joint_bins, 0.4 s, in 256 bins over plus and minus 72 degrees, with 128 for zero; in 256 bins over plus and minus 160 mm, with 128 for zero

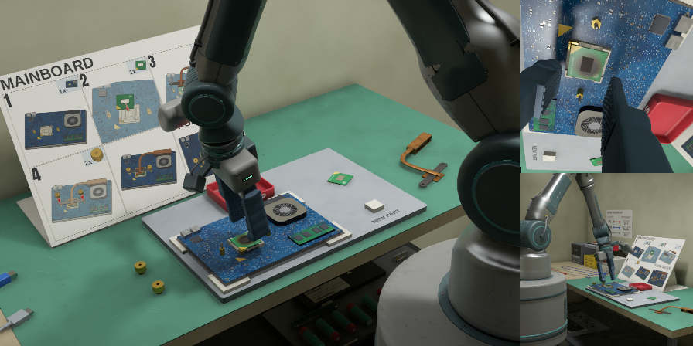R joints -38 32 123 -35 26 143, 431 239 69, 20 -16 -97, 94 31 15, 45. Torso joints 205. Camera -554 439 710, 85 -20 -49, -26 -96 -5

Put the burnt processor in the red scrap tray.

128 130 128 126 127 131 126 128
